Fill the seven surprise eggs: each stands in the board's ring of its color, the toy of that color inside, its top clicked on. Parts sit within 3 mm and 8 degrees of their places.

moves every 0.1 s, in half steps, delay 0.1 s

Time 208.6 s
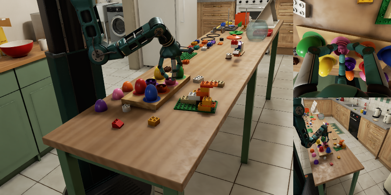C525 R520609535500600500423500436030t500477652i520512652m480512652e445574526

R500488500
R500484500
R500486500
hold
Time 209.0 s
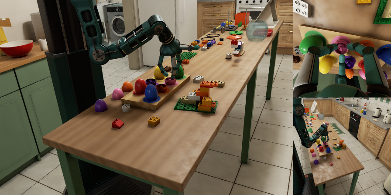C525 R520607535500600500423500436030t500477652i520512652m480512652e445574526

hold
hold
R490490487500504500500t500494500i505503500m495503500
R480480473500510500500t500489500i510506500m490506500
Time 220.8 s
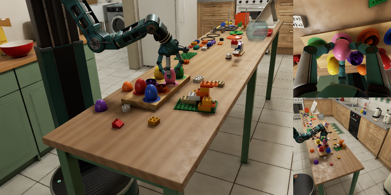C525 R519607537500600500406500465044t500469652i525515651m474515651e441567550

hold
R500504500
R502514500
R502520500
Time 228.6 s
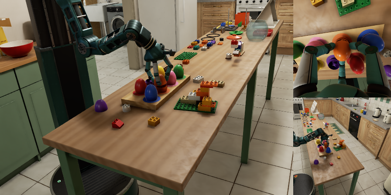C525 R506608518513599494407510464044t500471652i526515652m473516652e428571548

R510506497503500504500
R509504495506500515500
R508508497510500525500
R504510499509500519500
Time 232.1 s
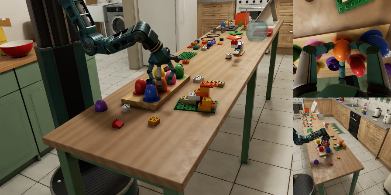C525 R507611518500600500407500464052t500466652i529517652m469518652e435568544

Ri506504500m496503500
R500500500t500497501m498501501
hold
hold
R498480498t500494500i505503501m495503500
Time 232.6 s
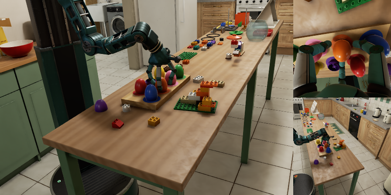C525 R507611518500600500407500465065t500460653i535520652m465520653e435568544

R493458497t500493500
R479438493500504500500
R460430488500510500500i502501500
R432438477500520500500
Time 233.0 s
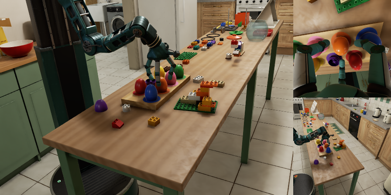C525 R505602517501600500406501466076t500453653i540523653m460523652e435568543

R411454470500528502500
R398476466500532502500
R394492465500536502500
R396502465500538502500
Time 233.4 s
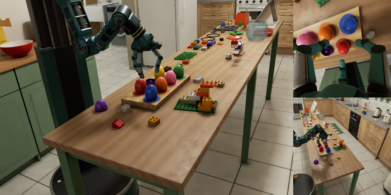C525 R486593511501600500401501485077t500453653i540523653m460523652e424571545

R402506466500540502500
R406514467500540502500
R411524468500538502500
R413534470498538502500
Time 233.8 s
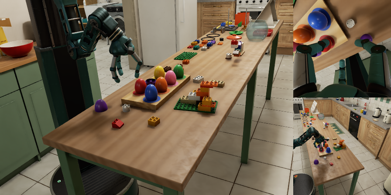C525 R468595504501600500401501511077t500453653i540523653m460523652e416573550

R417542474498538502500
R424546477500536500500
R432546477500532500500
R449536481498524502500
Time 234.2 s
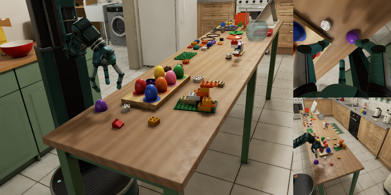C525 R449604498501600501408501540077t500453653i540523653m460523652e408574560

R464526487498516502500
R481514493498508500500
R494506499500504500500
hold
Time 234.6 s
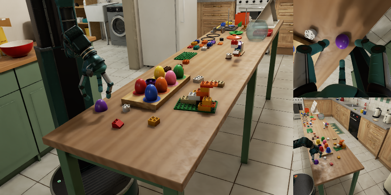C525 R443608496501600500413501549077t500453653i540523653m460523652e407574563

hold
R500522500t500503500i497498500m502499500
R500544498t500505500i495497500m504498500
R500554500t500505500
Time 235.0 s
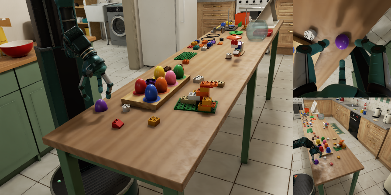C525 R443612496500600500413500549075t500454653i539523653m460523652e406574564

R500546500t500505500i495497500m504498500
R500536500t500505500i495497500m504498500
R500524500t500506500i495497500m504498500
R500512500t500506500i495497500m504497500
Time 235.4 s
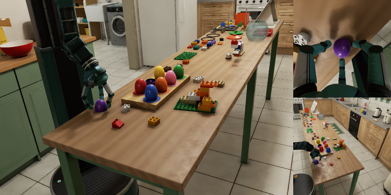C525 R443620496500600500413500549062t500461653i533519653m465520652e406574566

R500504500t500506500i495497500m504497500
Rt500506500i495497500m504497500
Rt500506500i495497500m504497500
Rt500506500i495497500m504498500
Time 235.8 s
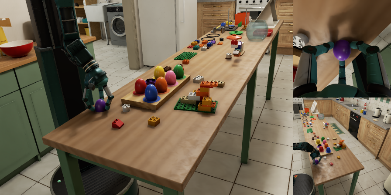C525 R443621496500600500413500549050t500468653i528516653m470518652e406574566

Rt500502499i498499499m501499499
Rt500509496i488493495m511494496
R500498500t500517493i479488489m521488491
R505482503500498500500t500522491i473485486m526485488
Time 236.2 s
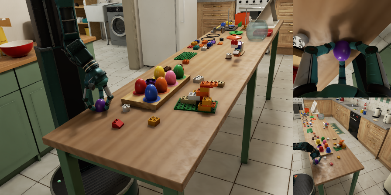C525 R443621496500600500413500549046t500470652i526515653m471517652e406574566

R509462507500494500500
R523442517500488500500t500520492
R537432529500480502500
R550424539500474502500i475486487
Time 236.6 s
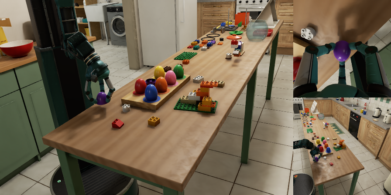C525 R447611499500600500409500542043t500472652i525514652m472516652e406574564

R559424546500470500500
R566430551502464500500
R569442555502462500500
R573458556502462500500
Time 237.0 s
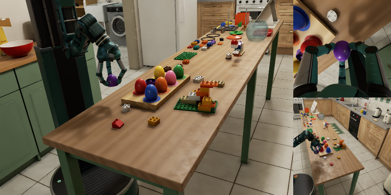C525 R460596509499600499402500519043t500472652i525514652m472516652e410574557

R573474558502462500500
R575488560502462500500
R580500561502462498500
R582508563502462498500
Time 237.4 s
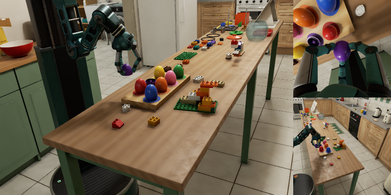C525 R473593520499600499400499495043t500472652i525514652m472516652e414574554

R582512563502464498500
R575512558500468500500
R564512549500474500500
R550510537502482498500
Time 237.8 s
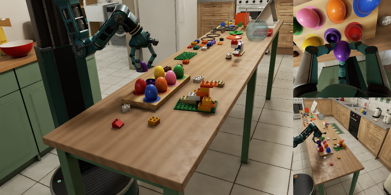C525 R491595534499600499405499468043t500472652i525514652m472516652e424572553

R536508527502488498500
R518504516
hold
hold
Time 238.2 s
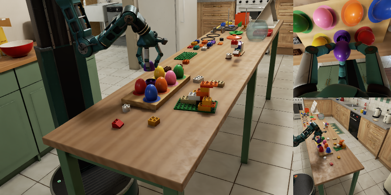C525 R496597538500600499407499463043t500472652i525514652m472516652e427572553

hold
hold
R500522498499500492500
R497542496498500486500
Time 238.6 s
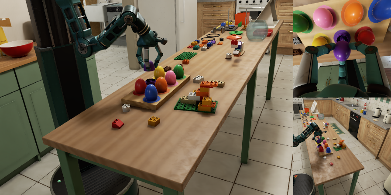C525 R496598538502600499407501463043t500472652i525514652m472516652e425572553

R492552499495498482500
R490546501495500480500
R492536501496500486500
R498524500
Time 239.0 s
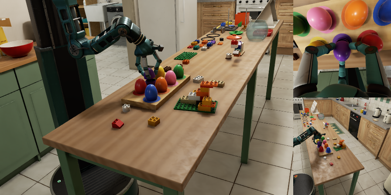C525 R495607538513599497408511463044t500471652i525514652m472516652e414574558

R508512499500500500500i475487488m526486488
R512508496501500504500i475487488
R512504496504500516500i475487488
R506506499506500525500i474487487
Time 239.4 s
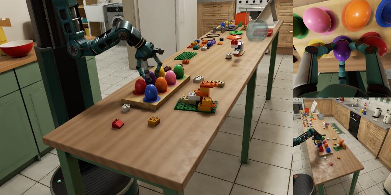C525 R496609537511599497408509463044t500471652i525515652m472516652e415574557

R502510500505500520500
R500514500t500520491i474487487
R496520501i474487487
R496526501500500502500i474487487
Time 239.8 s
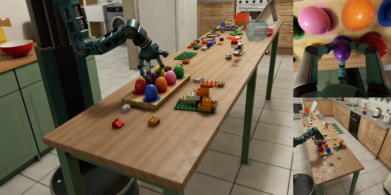C525 R497610537501600500407501463044t500471652i525515652m472516652e422573555

R496528501
R498528500
R498528500
R496526501
R496516501
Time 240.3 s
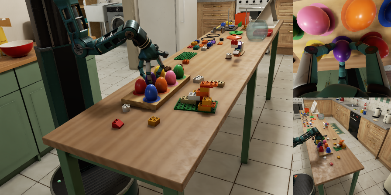C525 R497611537501600500407501463044t500471651i525515651m472516651e422573555

R496504501
R498492500
R498482500
R498480500
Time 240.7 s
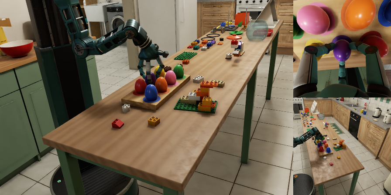C525 R496610537500600500407500463044t500471651i525515652m472516651e422573555

R498484500
hold
hold
hold
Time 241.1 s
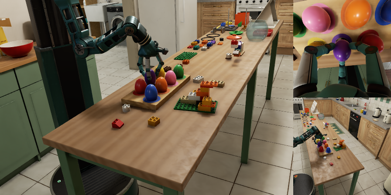C525 R496607537500600500407500463044t500471651i525515652m472516651e423573554

hold
R500508500
R500516500
R500518502
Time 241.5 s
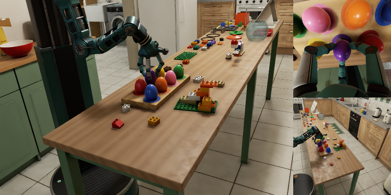C525 R496608537500600500407500463044t500471651i525515652m472516651e422573554

R500514500
R500508500
hold
hold
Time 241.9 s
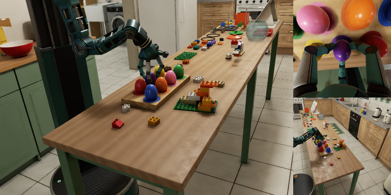C525 R496610537500600500407500463044t500471651i525515652m472516651e422573555

Rt500510497i486492495m513492496
Rt500501500i499500500m501500500
Rt500499500i501500500m499500500
Rt500499500i501501500m499501500
Rt500498500i501501500m499501500
Rt500498500i502501500m498501500
Rt500491500i507504500m494504500
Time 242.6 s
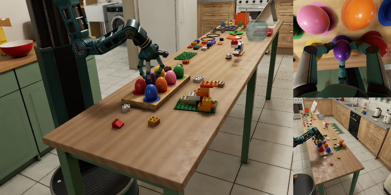C525 R496611537500600500407500463050t500468652i528516652m470518652e422573555

Ri508504500m494504500
Ri505503500m496502500
Rm500500501
Rm501499500
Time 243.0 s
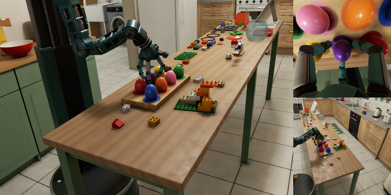C525 R496611537500600500407500463064t500460652i534520652m464521652e422573555

hold
hold
R498484500t500494500i505503500m495503500
R496466501t500488500i510506500m490506500
R488448504t500488500i511506500m489506500
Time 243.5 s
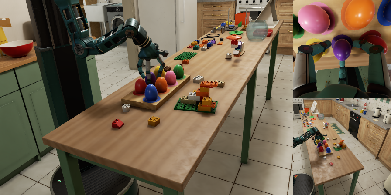C525 R496607537500600500407500463074t500454652i539522652m461522652e422573554

R479438505500502500500
R469430509500506500500
R463426509500510502500
R463434509500510502500
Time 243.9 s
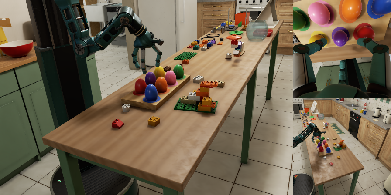C525 R491595539501600500406501466089t500447652i546526652m454526652e423573554

R467442509500510502500
R475458508
R482470505500504500500
R492484501
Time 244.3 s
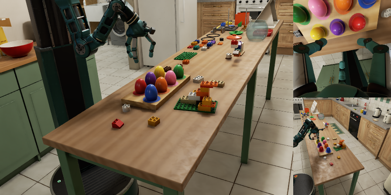C525 R485584540500600499404500471090t500447652i546526652m454527652e424572554

R498494500
hold
hold
hold
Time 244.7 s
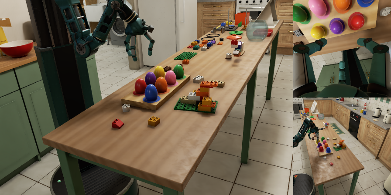C525 R484583540500600499404500472090t500447652i546526652m454527652e424572553

hold
hold
hold
hold
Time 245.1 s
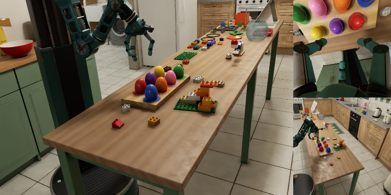C525 R484583540500600499404500472090t500447652i546526652m454527652e424572553

hold
hold
hold
hold
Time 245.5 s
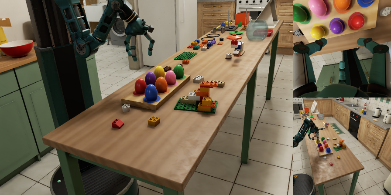C525 R484583540500600499404500472090t500447652i546526652m454527652e424572553

done
